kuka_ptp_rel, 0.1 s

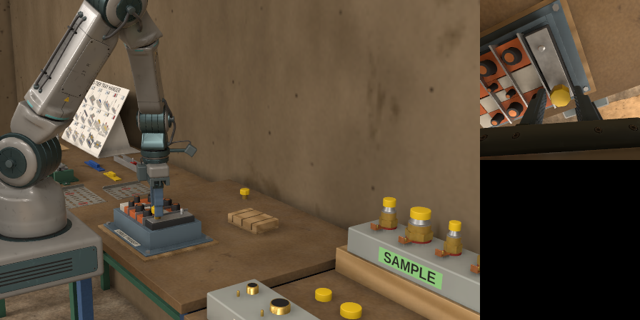R joints 46 29 58 141 -50 33 -109, 371 27 103, 0 -1 -100, -29 -96 1, 40. Torso joints 575. Base. Camera -293 -1347 629, 53 81 -26, 84 -55 1

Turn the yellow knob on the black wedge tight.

PTP_REL {A1 0.39, A2 -0.06, A3 0.19, A4 0.15, A5 0.02, A6 -0.20, A7 -0.59}
